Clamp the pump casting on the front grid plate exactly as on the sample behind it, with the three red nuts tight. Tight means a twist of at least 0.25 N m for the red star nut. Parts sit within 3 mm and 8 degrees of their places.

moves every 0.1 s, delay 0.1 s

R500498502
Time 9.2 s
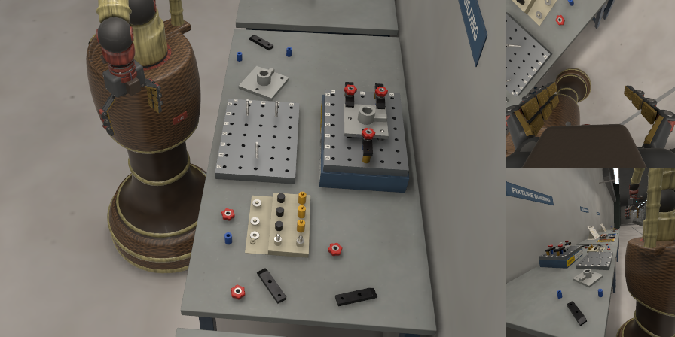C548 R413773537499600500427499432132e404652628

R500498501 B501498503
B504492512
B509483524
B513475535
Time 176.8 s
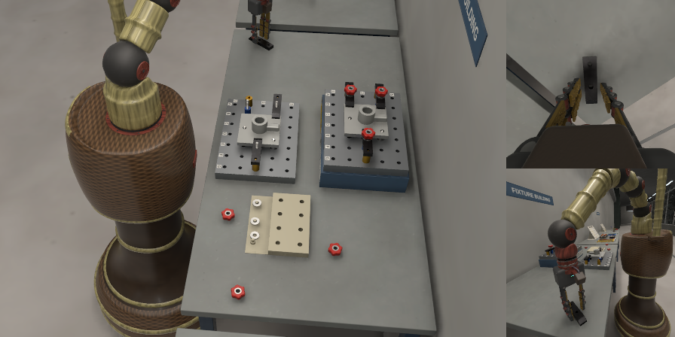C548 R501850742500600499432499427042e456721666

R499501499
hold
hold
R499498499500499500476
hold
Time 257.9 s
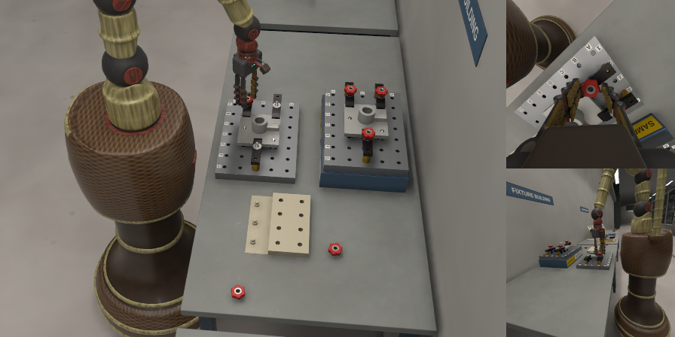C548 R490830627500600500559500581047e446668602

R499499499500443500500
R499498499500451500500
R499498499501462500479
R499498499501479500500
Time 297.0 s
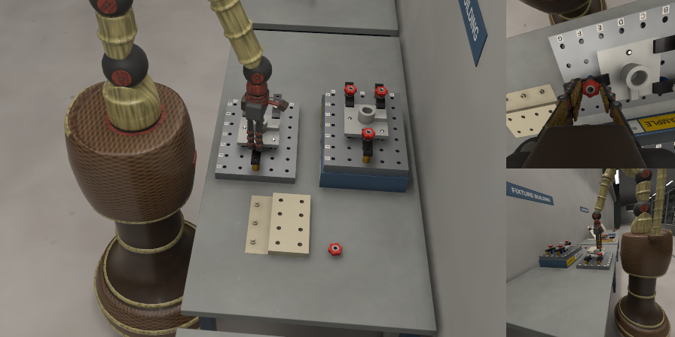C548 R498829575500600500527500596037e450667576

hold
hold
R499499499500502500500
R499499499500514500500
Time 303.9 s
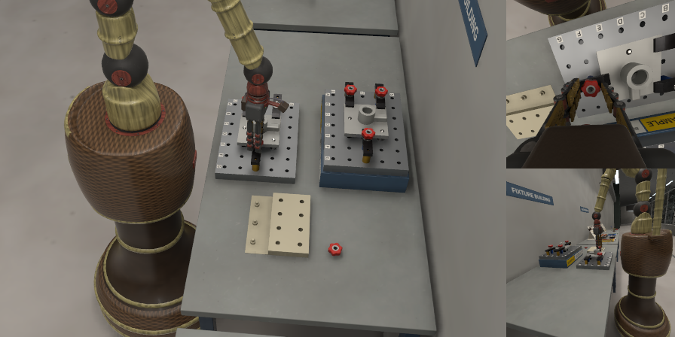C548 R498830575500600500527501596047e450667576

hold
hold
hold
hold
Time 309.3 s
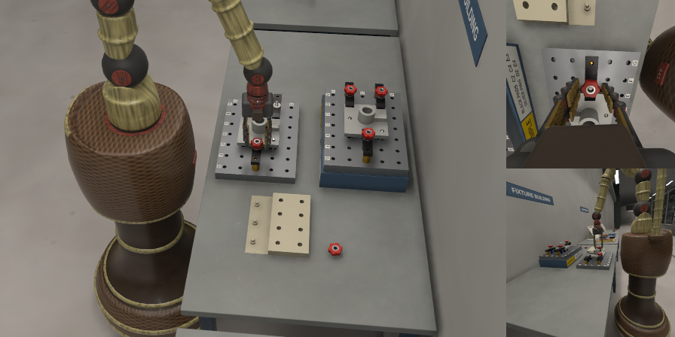C548 R498830575500600500400500500048e451667576

R502481494500498500500
R506483488500496500500
R515489475500491500500
R524496462500485500500
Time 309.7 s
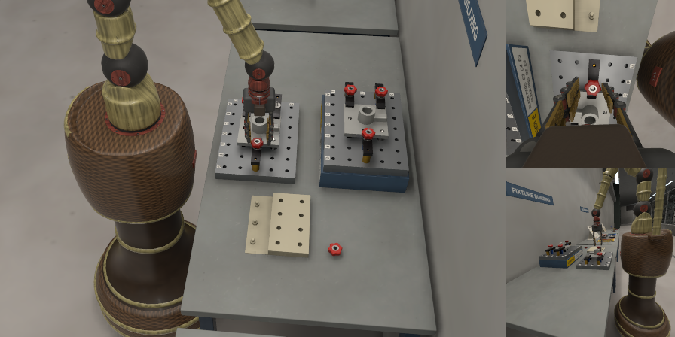C548 R500823572500600500400500495048e446664575

R531501452500481500500
R534503448500480500500
R533505446500479500500
R533506446499479499500
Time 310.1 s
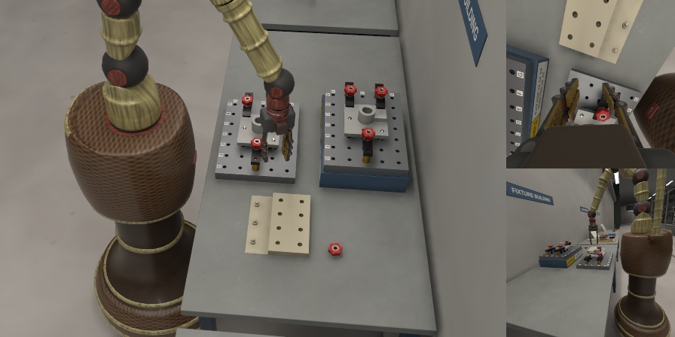C548 R513824551499600501405500468051e454667566

R534507446499479499500
R534508447499479499500
R533509447499478499500
R534510447499478499500
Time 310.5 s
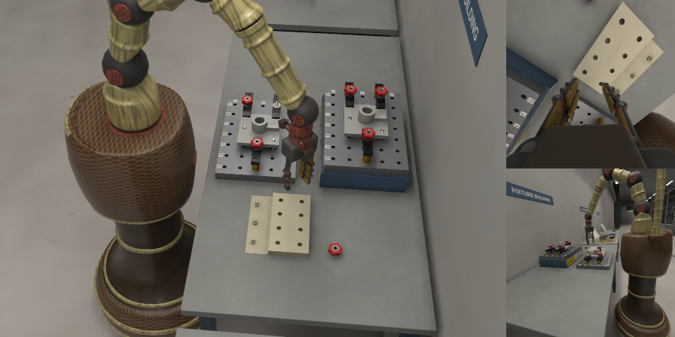C548 R528828528499600501420500440051e465676554

R534512448499479499500
R534513448499480499500
R532514450499480499500
R530515453499481498500
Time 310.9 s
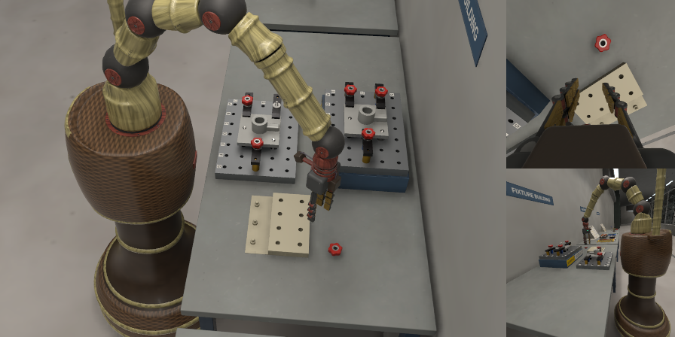C548 R543834505499600501442500419051e475688541

R525516461499484498500
R520515470498487499500
R513511483498492499500
R506508492499496499500
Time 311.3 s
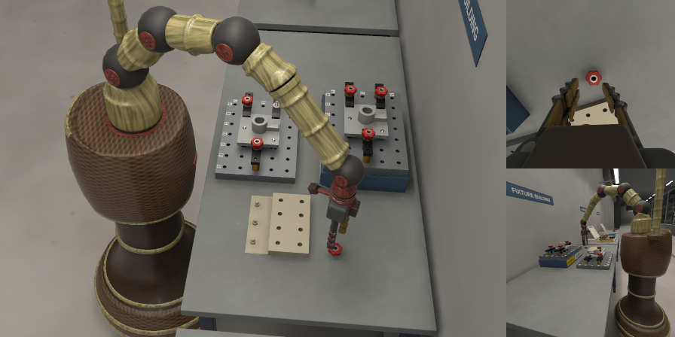C548 R553841489499600501461500408051e483702531

R501503498
R500501500499499499500
hold
hold
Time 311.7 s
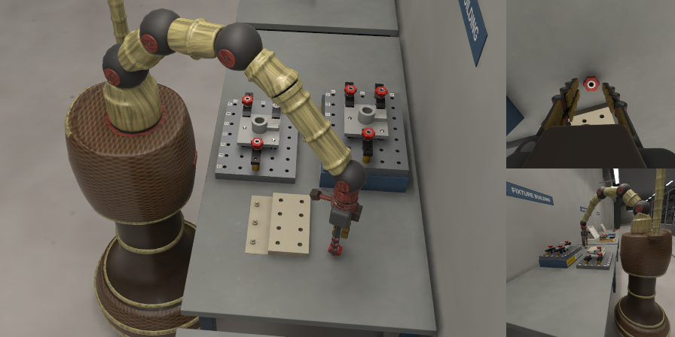C548 R554843488500600500464500407051e484705529

hold
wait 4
R499497502
hold
hold
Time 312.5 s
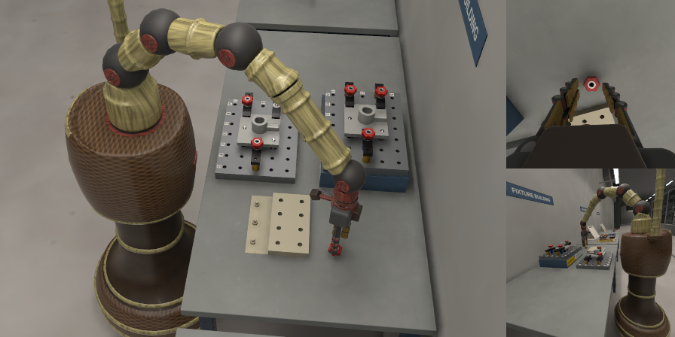C548 R554843488500600500464500407051e484705529

hold
R498502501500498500500
R497506500500497500500
R497512500500497500500
R498514500
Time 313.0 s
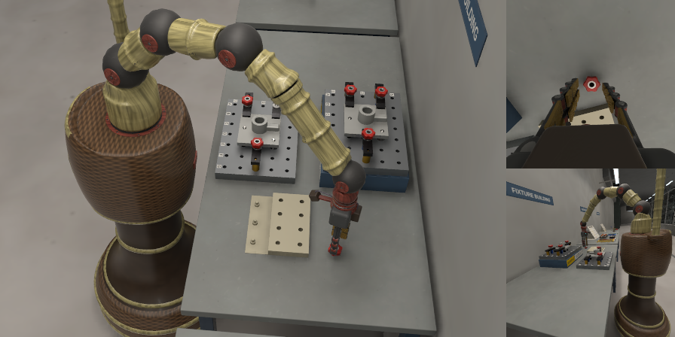C548 R553844488500600500466500406051e485706529

R499512501
R499507501
R499503501
hold
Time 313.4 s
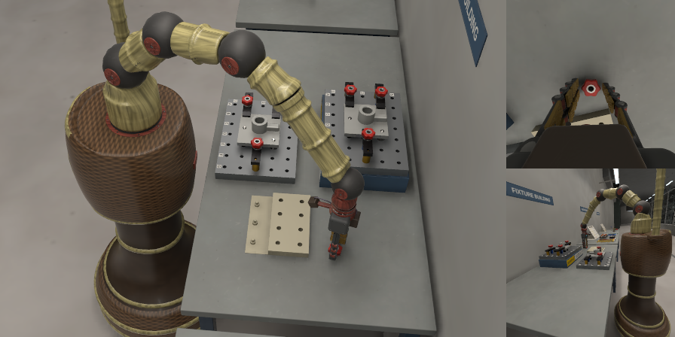C548 R553850488500600500467500406051e486709528

hold
R499497501500500500476
R499498501
hold
hold
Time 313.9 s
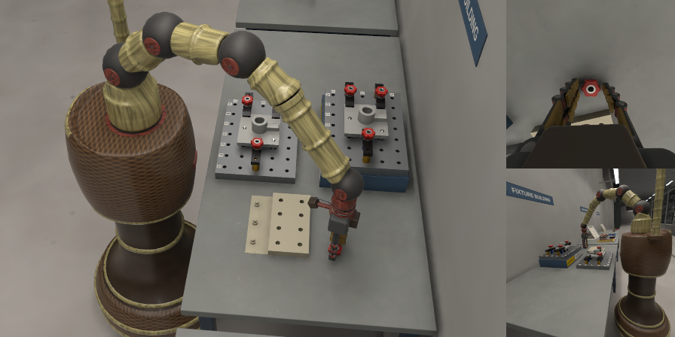C548 R553851488500600500467500406051e486710528

hold
hold
hold
hold
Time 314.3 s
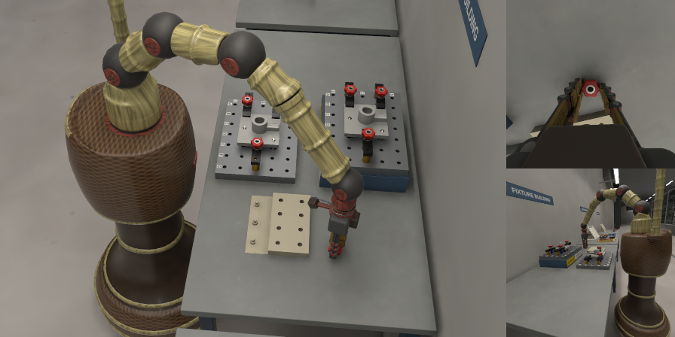C548 R553851488500600500467500406037e486710528

hold
hold
R499491501
R498484503500499500500
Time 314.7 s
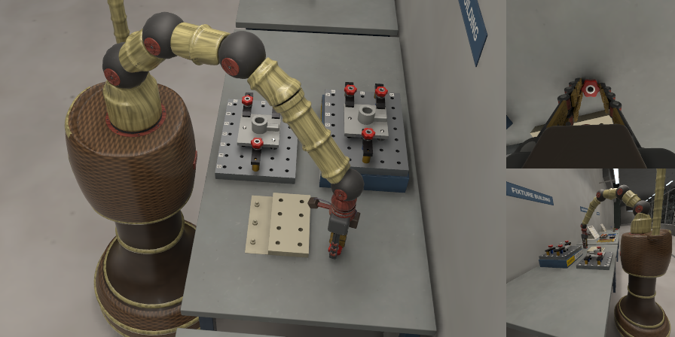C548 R553851488500600500467500406037e486710528

R493481511500492499500
R485484522500483500500
R478483535499473500500
R474482545500465500500
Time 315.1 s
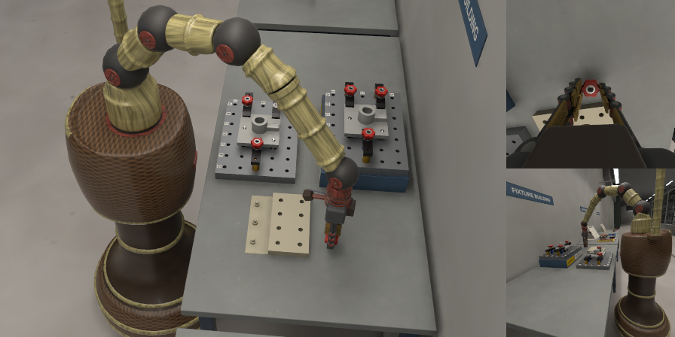C548 R549844494500600500484500401037e483703531

R471482552500459501500
R471483555501457501500
R473484556501456501500
R475485557501456501500
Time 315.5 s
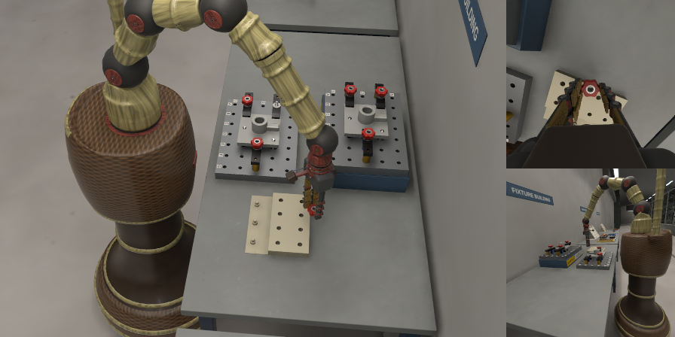C548 R538837516501600499544499410037e476689543

R477486558501455501500
R478486558501455500500
R479487559501455500500
R480487559501456501500
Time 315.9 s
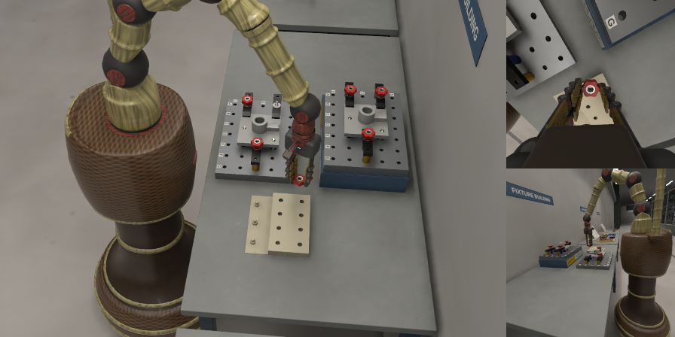C548 R528831541501600499590499457037e468678557

R482488559501456501500
R483488559501455501500
R484489559502455501500
R486489560502455501500
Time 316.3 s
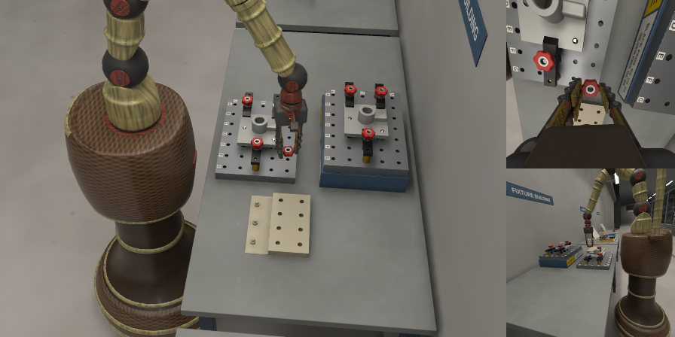C548 R521827567500600498598500522037e461672571

R488490560502455500500
R489491560502455500500
R491491561502456501500
R493492561501456501500
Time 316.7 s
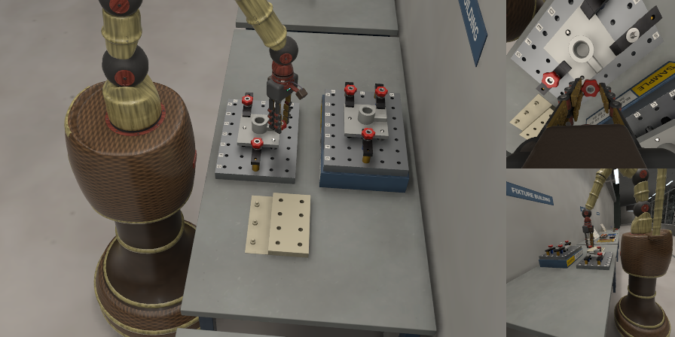C548 R516823593500600499563501578037e456668583

R495494557501459500500
R497497551502463500500
R498499542502470501500
R499501532502477501500
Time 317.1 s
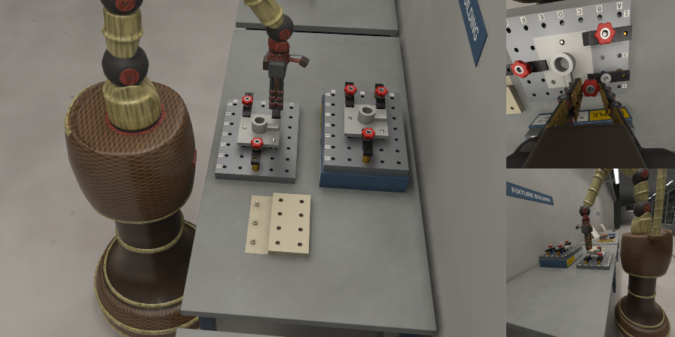C548 R514822616500600499510501600037e454668594

R501502521502485500500
R501503511501492500500
R500502504
R500500501
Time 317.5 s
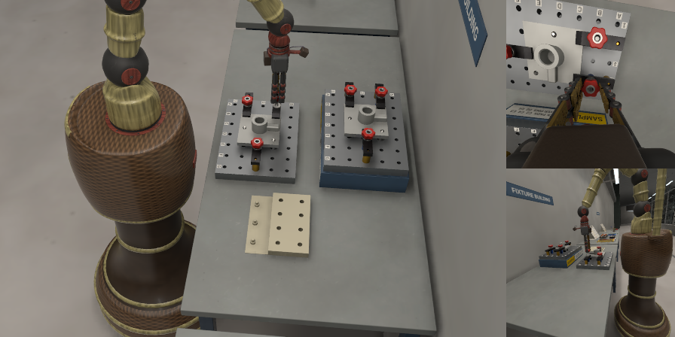C548 R515824624500600500490500600037e456670599

hold
hold
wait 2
R499499499500499500500
R499499498
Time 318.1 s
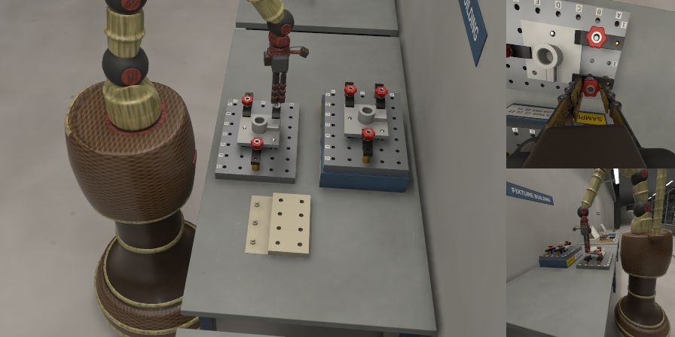C548 R515824625500600500490500600037e456671600

hold
R499498498
hold
hold
hold
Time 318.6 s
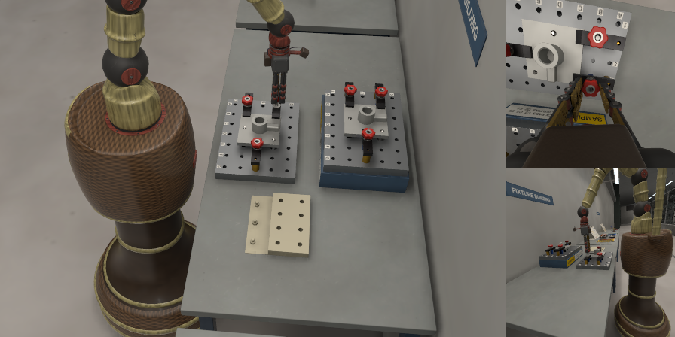C548 R515824624500600500490500599037e456671600

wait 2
R499502499
R499505499
R499506499
R499505499
R499503499
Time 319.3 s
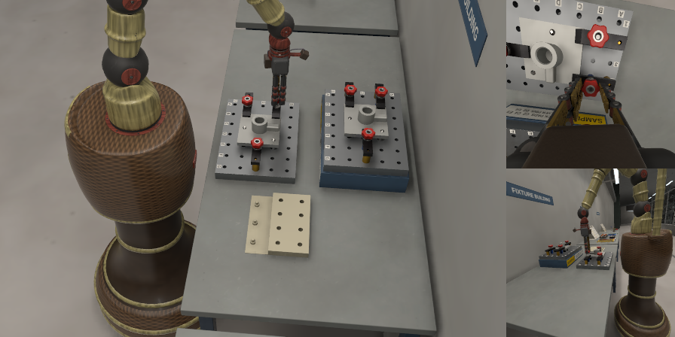C548 R515826624500600500490500599037e458672600

hold
hold
hold
R499501499
R499504499500503499500
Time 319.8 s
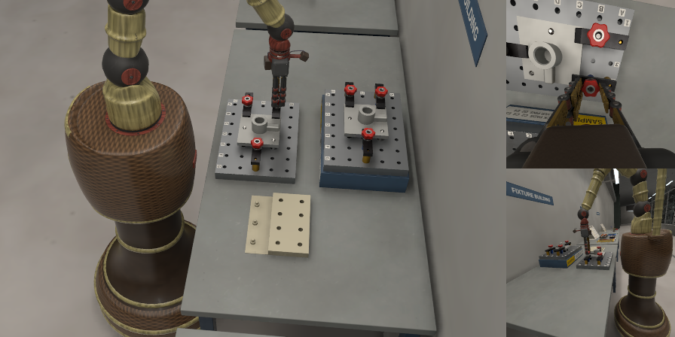C548 R515828624500600500490500599037e459673600

R499503499500515499500
R499501499501529500500
R500501499500543500500
R499501500500553500500
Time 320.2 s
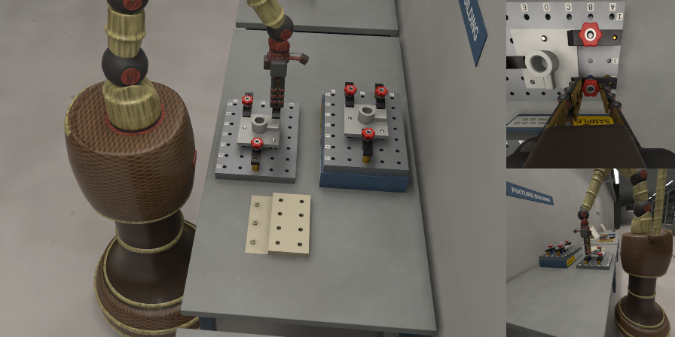C548 R515828624500600500511500599037e459673601

R499501499500558499500
R500501499500559500500
R500501500500559500500
R500501500499559500500
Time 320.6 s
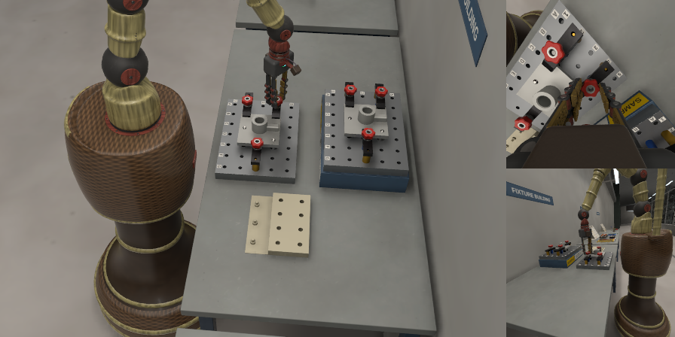C548 R515828624500600500580500560037e459673600

R500501500499559500500
R500501500499559500500
R500501500500559500500
R500501500500559500500
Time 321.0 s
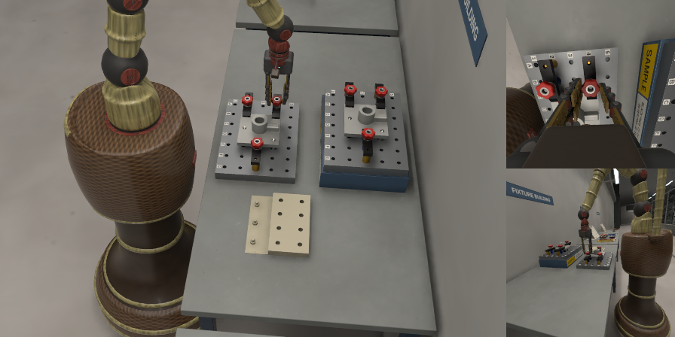C548 R515828624500600500597500477037e459673601

R500501500500559500500
R500501499500559500500
R500501499500559500500
R500501500500559500500
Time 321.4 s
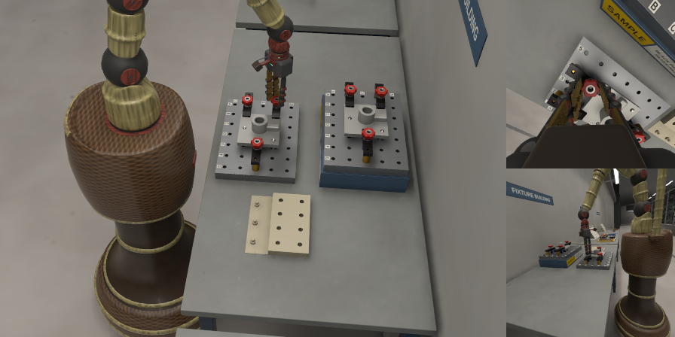C548 R515828624500600500546500411037e459673601

R500501500499559500500
R500500500499559500500
R500500499499559500500
R500500499499559500500
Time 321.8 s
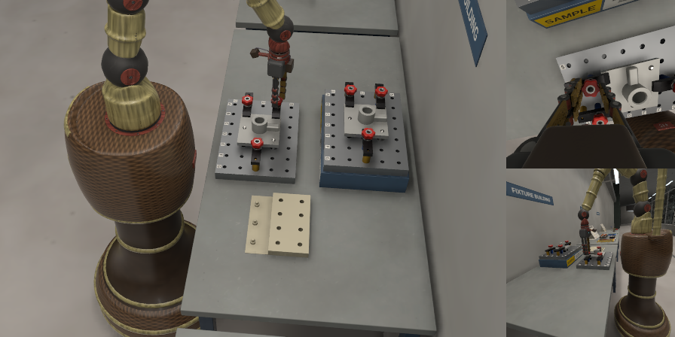C548 R515829624500600500461500408037e459673600

R500500499499559500500
R500500499499559500500
R500500499499559500500
R500500500499559501500
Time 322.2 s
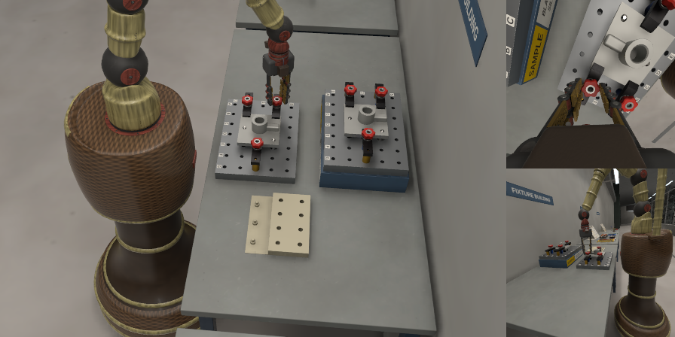C548 R515829624500600501405501470037e459673600

R500500499499559501500
R500500499499558501500
R500500499500550501500
R499500499500538500510
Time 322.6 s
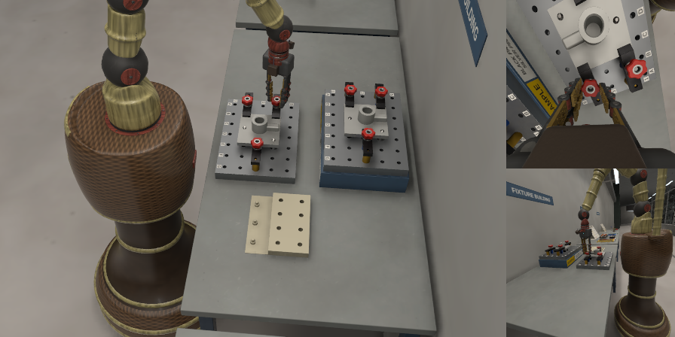C548 R515829624501600500415501553037e459673601

R499500499500522500500
hold
hold
hold
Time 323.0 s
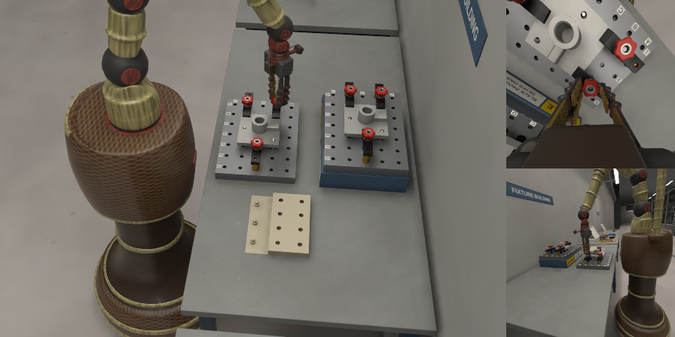C548 R515829624500600500440500580037e459673601

hold
hold
hold
hold
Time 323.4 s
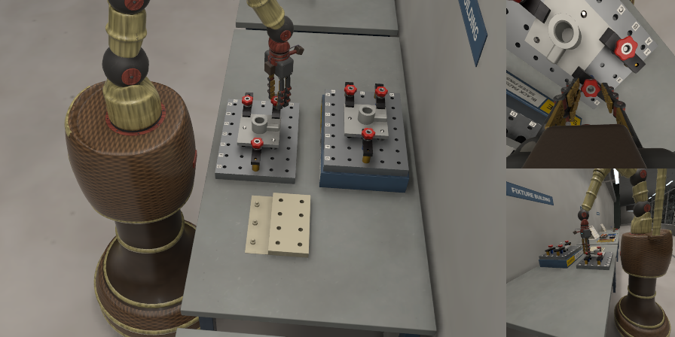C548 R515829624500600500440500580047e459673601

hold
R500499500500486500500
R500499500501469500500
R499498499501455500500
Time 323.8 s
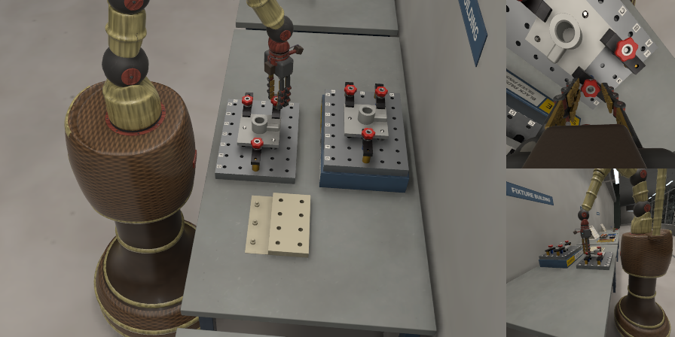C548 R515829624500600500433500575047e459673601

R498498498500447500500
R498498499500442500500
R499498499500441500500
R499498499501441500500
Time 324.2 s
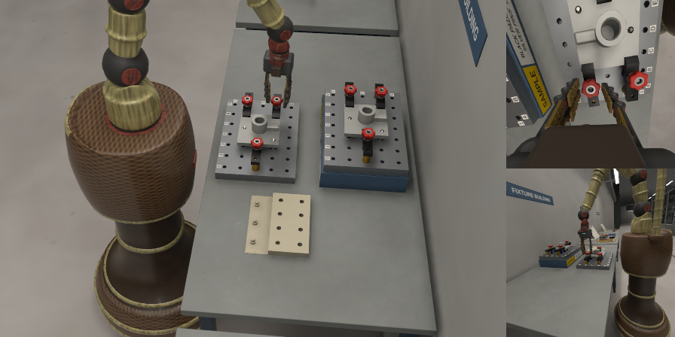C548 R515829624500600500400500509047e459673601

R499498499501441500500
R499498499500441500500
R499498499500441500500
R499499499501442500500
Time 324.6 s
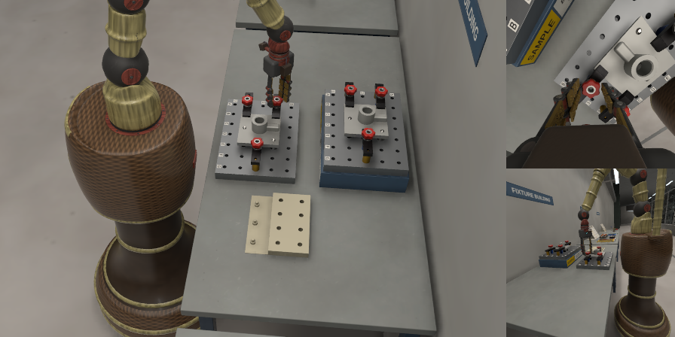C548 R515829624500600500430500429047e459673601

R499499499501442500500
R499498499500441500500
R499498499500441500500
R499498499500441500500
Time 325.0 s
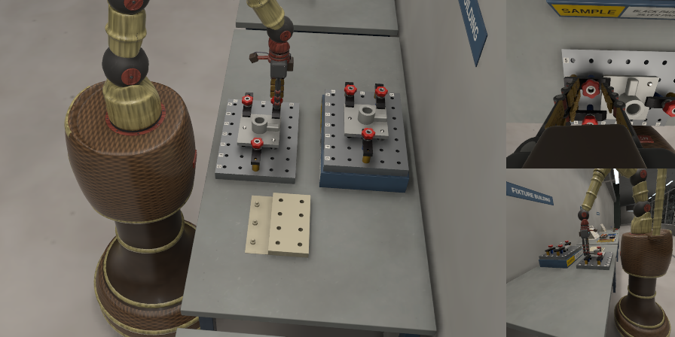C548 R515829624500600500509500400047e459673601

R499498499501441500500
R500498499501441500500
R500498499501442499500
R499499499500442499500
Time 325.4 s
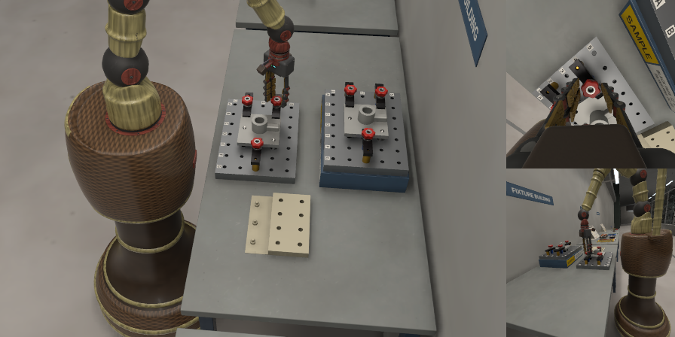C548 R515829624500600500583500444047e459673601

R498498499500441500500
R499498499500441500500
R500498499501441500500
R499499499501441500500
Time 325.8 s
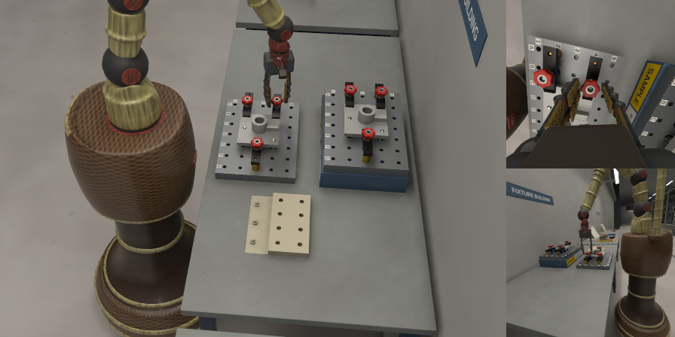C548 R515829624500600500596500527047e459673601

R499498499500442500500
R499498500500442499500
R499498500501443500500
R498498499501451500500
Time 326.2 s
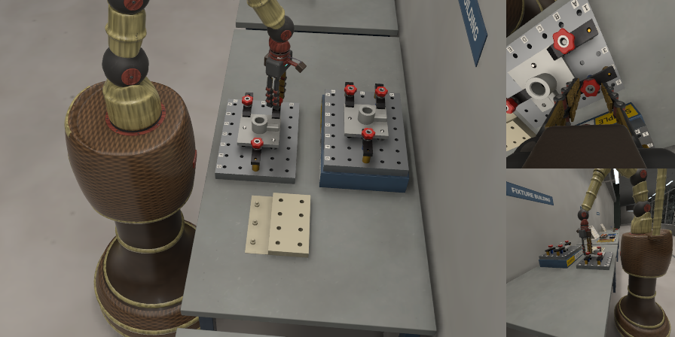C548 R515829624500600500541500591047e459673601

R499498499501462500479
R499498499500478500500
hold
hold
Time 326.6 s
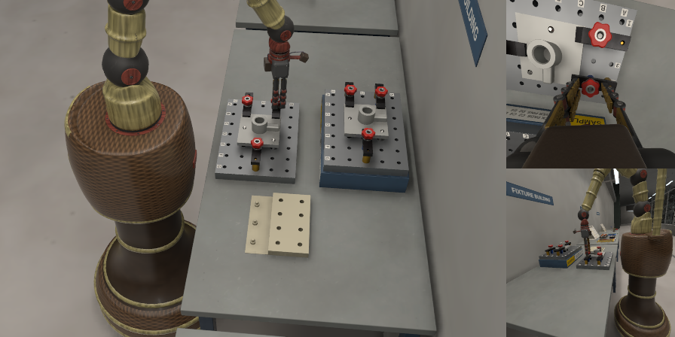C548 R515829624500600500485500599047e459673601

hold
hold
hold
hold
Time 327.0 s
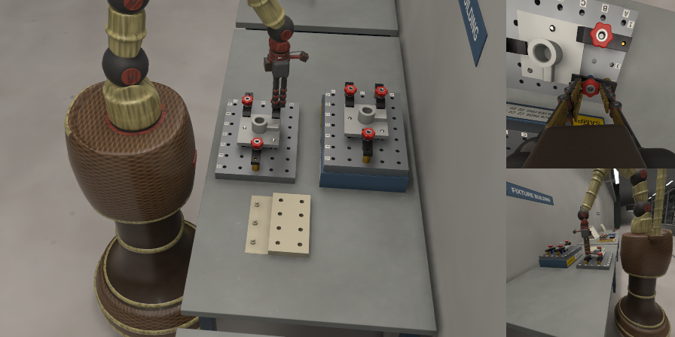C548 R515829624500600500485500599037e459673601

R499499499500502500500
R499499499500515500500
R499499499500530499500
R499499499500544499500
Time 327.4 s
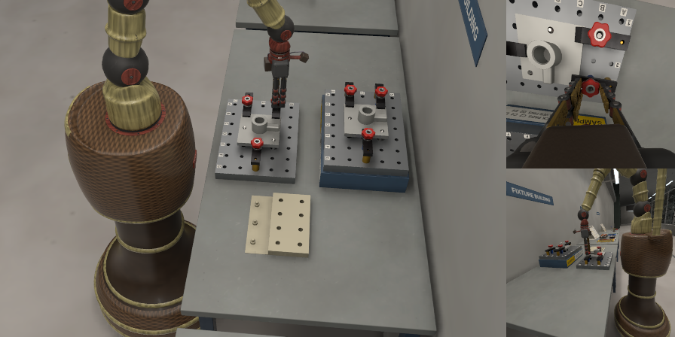C548 R515829624500600500494500600037e459673601

R499499499500553500500
R499499499500557500500
R499499500500559500500
R499499500500559500500
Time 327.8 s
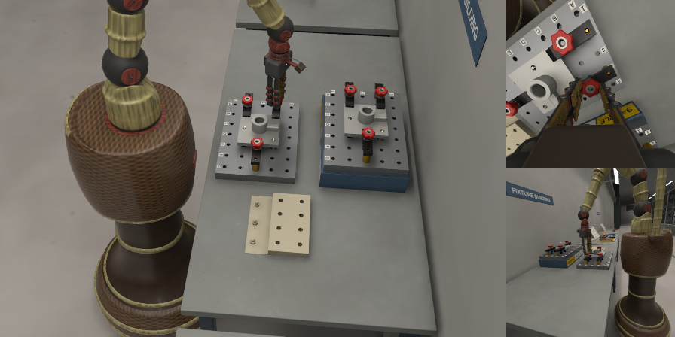C548 R515829624500600500562500578037e459673600

R499499500499559500500
R499499500499559500500
R499499500500559500500
R500499500500558500500
